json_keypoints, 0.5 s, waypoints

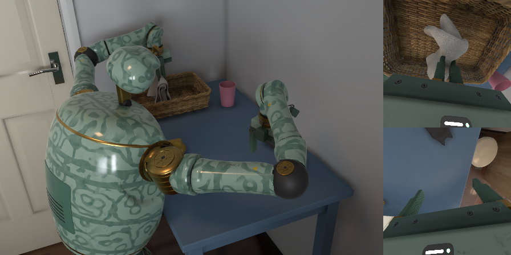R 450 -299 958, -1 0 -100, 3 -100 0, 110. L 566 429 945, 10 -3 -99, 95 -31 10, 10. Base. Camera -359 -988 1707, 52 68 -52, 78 -63 -5
{"right": {"points": [451.1, -299.0, 1078.4, 448.7, -234.3, 958.4, 452.1, -363.9, 958.5]}, "left": {"points": [555.1, 432.6, 1064.0, 580.7, 423.9, 946.1, 552.2, 433.2, 943.1]}, "base": [0.0, 0.0, 0.000]}

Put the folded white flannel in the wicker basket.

{"right": {"points": [451.1, -300.4, 1078.4, 448.9, -234.5, 959.0, 452.1, -364.0, 957.8]}, "left": {"points": [590.6, 421.0, 1000.2, 621.1, 410.1, 883.9, 596.3, 418.2, 879.7]}, "base": [0.2, -0.1, 0.001]}
